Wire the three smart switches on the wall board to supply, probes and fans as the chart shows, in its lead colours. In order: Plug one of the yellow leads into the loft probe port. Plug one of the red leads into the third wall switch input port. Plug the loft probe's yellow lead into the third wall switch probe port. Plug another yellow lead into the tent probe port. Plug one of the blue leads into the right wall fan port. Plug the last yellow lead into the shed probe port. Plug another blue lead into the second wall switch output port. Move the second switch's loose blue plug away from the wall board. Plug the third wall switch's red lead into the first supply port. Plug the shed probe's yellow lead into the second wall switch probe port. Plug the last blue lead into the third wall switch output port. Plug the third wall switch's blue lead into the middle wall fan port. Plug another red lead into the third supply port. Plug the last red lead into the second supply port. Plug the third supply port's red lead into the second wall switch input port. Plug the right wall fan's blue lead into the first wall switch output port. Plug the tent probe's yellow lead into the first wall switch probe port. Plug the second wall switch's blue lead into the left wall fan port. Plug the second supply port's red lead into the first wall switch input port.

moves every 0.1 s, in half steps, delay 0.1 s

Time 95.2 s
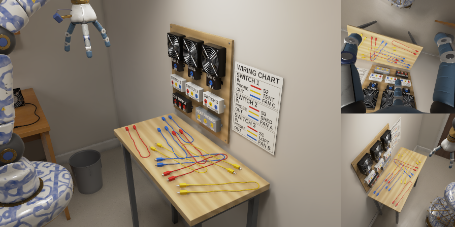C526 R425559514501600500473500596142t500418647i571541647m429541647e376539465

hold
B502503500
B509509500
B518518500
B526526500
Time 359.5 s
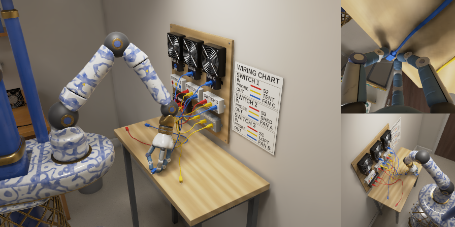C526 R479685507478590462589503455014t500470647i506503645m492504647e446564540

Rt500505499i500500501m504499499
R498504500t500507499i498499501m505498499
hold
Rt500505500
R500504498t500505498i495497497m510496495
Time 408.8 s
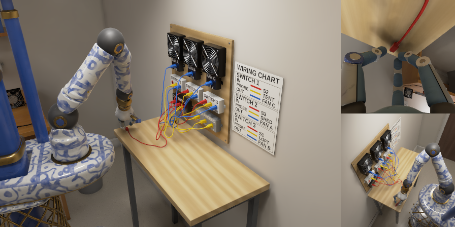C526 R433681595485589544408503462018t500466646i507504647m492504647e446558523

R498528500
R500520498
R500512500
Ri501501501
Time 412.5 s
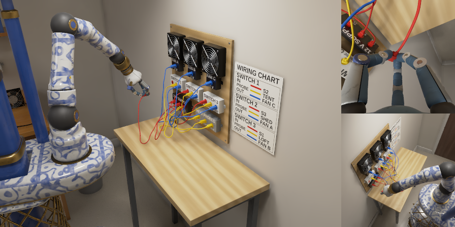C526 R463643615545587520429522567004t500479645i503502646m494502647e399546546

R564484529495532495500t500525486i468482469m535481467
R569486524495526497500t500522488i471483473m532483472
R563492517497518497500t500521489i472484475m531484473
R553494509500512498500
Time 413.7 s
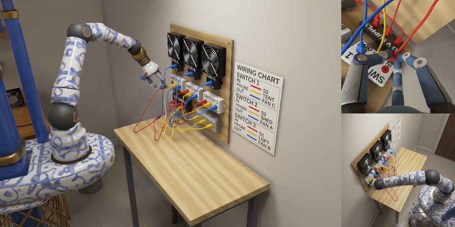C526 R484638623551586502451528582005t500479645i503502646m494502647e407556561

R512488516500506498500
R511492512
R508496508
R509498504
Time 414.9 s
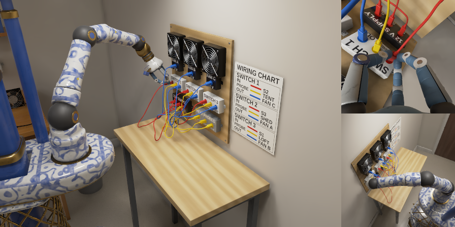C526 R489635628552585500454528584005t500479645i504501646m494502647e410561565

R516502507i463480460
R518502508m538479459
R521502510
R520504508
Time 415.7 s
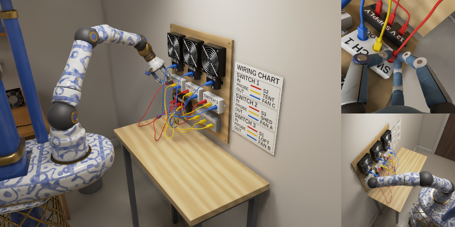C526 R491635629552585500454527585004t500479645i504501646m495502647e411561566

R498500500
hold
R500500500
Rt500525486i467482468m534482467
Rt500521490i471484475m530484474
hold
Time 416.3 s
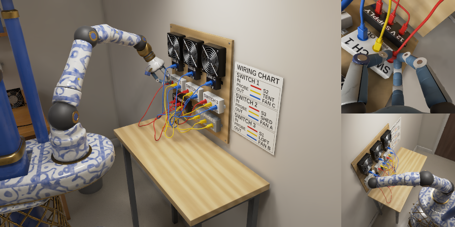C526 R490635629552585501454527584005t500479645i504501646m494502647e411561565

Rt500521489
Rt500487500i503503501m499502500
Rt500483499
Rt500485497i503503500
Rt500490499i501502500
Rt500500501
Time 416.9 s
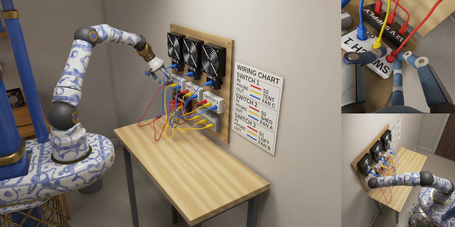C526 R490635629552585501454527584019t500463644i507503647m492504647e411561565

Rt500503503
Rt500506503
Rt500503502
hold
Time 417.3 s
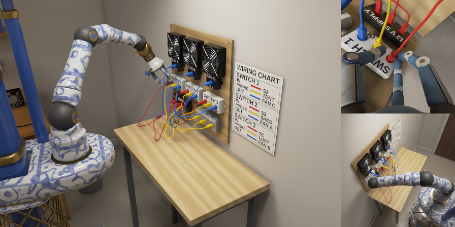C526 R490635629552585501454527584018t500466646i507504647m493504647e411561565

hold
hold
R487486497
R472472496
R456458493
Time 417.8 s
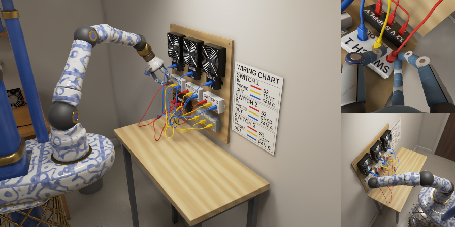C526 R488633628552585501454527584017t500467647i507504647m493504647e409559564

R444448488500500502500
R437440473505500505500
R435438455510500506500
R442446433512500508500
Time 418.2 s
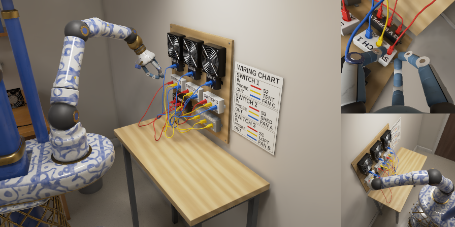C526 R476622624550586504453524585017t500467647i507504647m493504647e402549551

R453460416512500508500
R466472409512502508500
R477480411510502508500
R483488420508500508500
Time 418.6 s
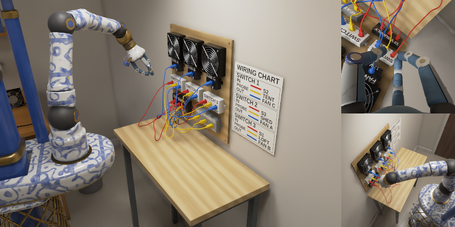C526 R466614606546588512452513587017t500467647i507504647m493504647e398540527

R487492431508500507500
R492492444
R495494458
R497498478
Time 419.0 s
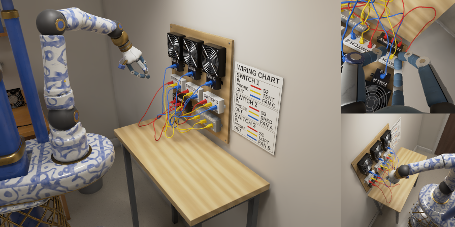C526 R464612592543588517452507587017t500467647i507504647m493504647e397538513

R499500494
hold
hold
Ri502501500m498501500
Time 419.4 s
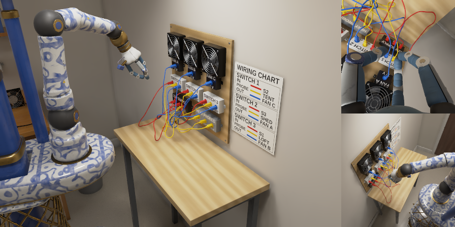C526 R464612591543589516452507587018t500467647i508504647m492504647e397538512

Ri507504500m494504500
Rt500498500i512507500m488507500
Rt500492500i513508500m487507499
Rt500487500i515509500m486508500
Rt500484500i516510500m484509500
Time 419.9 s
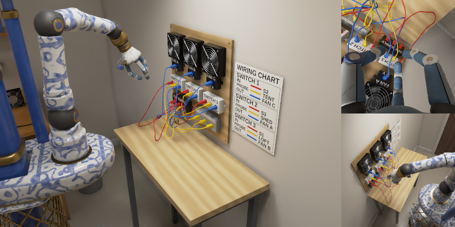C526 R464612591543589516452507587042t500460647i520512647m480511646e397538512

Rt500483499i518511500m482511500
Rt500482500i519511500m480512500
Rt500484500i519511500m481511500
Rt500482500i518510500m482510500
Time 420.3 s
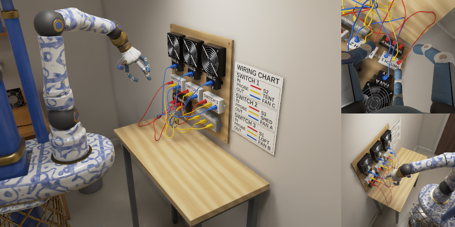C526 R464612591543589516452507587089t500438647i541524647m459524647e397538512

Rt500482500i517510500m483510500
Rt500486500i517509499m483510499
Ri515509499m484509499
Rt500496500i511506500m488507500
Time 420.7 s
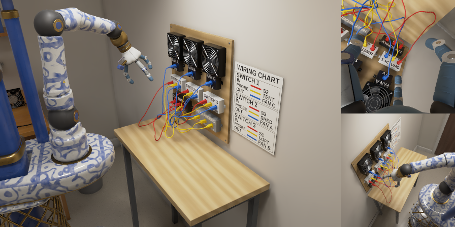C526 R464612591543589516452507587132t500420647i562536647m438536647e397538512

Ri507504500
Rt500497499i505503500m495503500
hold
Rt500500499i502501500
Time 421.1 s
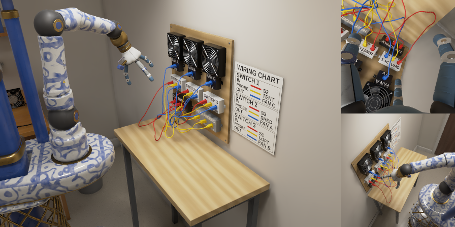C526 R464612591543589516452507587142t500417646i570541647m429541647e397538512

Rt500501500
hold
hold
hold
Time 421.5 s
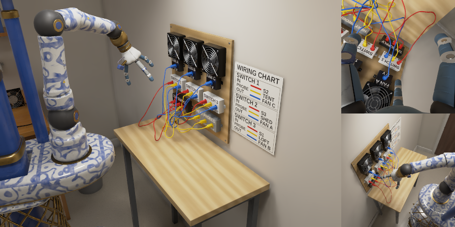C526 R464612591543589516452507587142t500418646i571541647m429541647e397538512

hold
hold
hold
hold
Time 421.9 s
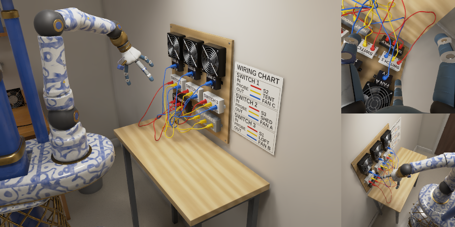C526 R464612591543589516452507587142t500418646i571541647m429541647e397538512

done
